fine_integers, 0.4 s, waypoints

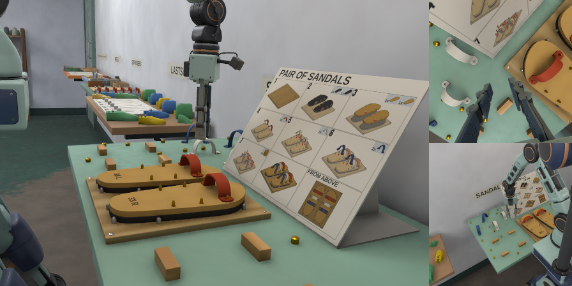R 489 45 99, 0 -1 -100, -55 -83 1, 38. Base. Camera 122 -788 283, 42 88 -23, 91 -42 5
48875,4522,9887,29976,-9057,5,3789,0,0,0

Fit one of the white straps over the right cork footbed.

54653,16129,8902,31370,-1659,52,3789,4,3,0
